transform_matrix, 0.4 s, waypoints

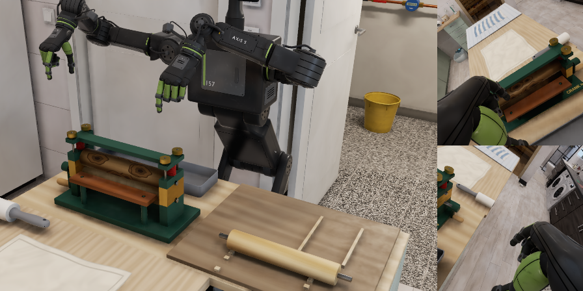R 409 -426 1138, 4 10 -99, 99 -11 3, 50, tips 15 2 124, 15 90 125, 6 43 75, -10 40 67, -21 39 60. L 473 14 1141, -4 -16 -99, -100 6 3, 50, tips 15 -2 124, 15 -90 125, 6 -43 74, -10 -40 66, -21 -39 60. Base. Camera 1625 722 1648, -82 -39 -42, -45 90 3
right matrix: 0.109 0.993 0.040 0.409 0.989 -0.113 0.096 -0.426 0.100 0.029 -0.995 1.138; gripper: 0.050; thumb: 0.015 0.002 0.124; index: 0.015 0.090 0.125; middle: 0.006 0.043 0.075; ring: -0.010 0.040 0.067; little: -0.021 0.039 0.060
left matrix: -0.055 -0.998 -0.036 0.473 -0.986 0.060 -0.155 0.014 0.157 0.027 -0.987 1.141; gripper: 0.050; thumb: 0.015 -0.002 0.124; index: 0.015 -0.090 0.125; middle: 0.006 -0.043 0.074; ring: -0.010 -0.040 0.066; little: -0.021 -0.039 0.060
base: 0.000 0.000 0.000

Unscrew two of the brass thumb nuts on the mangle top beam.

right matrix: 0.328 0.923 0.201 0.498 0.875 -0.377 0.303 -0.338 0.355 0.077 -0.932 1.137; gripper: 0.025; thumb: 0.015 0.021 0.124; index: 0.015 0.077 0.125; middle: 0.006 0.044 0.075; ring: -0.010 0.040 0.066; little: -0.021 0.039 0.059
left matrix: -0.149 -0.981 -0.128 0.582 -0.844 0.193 -0.501 0.073 0.516 0.033 -0.856 1.135; gripper: 0.025; thumb: 0.015 -0.020 0.124; index: 0.015 -0.077 0.125; little: -0.021 -0.040 0.060
